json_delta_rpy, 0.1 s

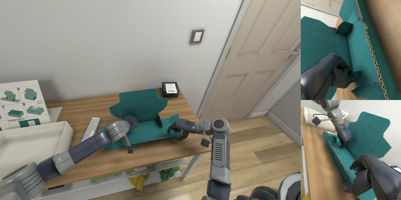R 445 -167 63, 4 38 -92, 63 71 32, 29, tips 15 16 125, 15 77 126, 6 44 74, -10 40 66, -21 39 59. L 536 80 38, 43 36 -83, -56 82 7, 0, tips 10 -41 124, 16 -53 125, 6 -45 63, -10 -43 56, -22 -42 51. Base. Camera 111 -8 658, 72 -7 -69, -10 -99 0

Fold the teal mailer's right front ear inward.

{"right": {"position": {"x": 11.0, "y": 3.8, "z": 2.5}, "rotation": {"roll": 0.9, "pitch": -0.6, "yaw": 2.5}}}
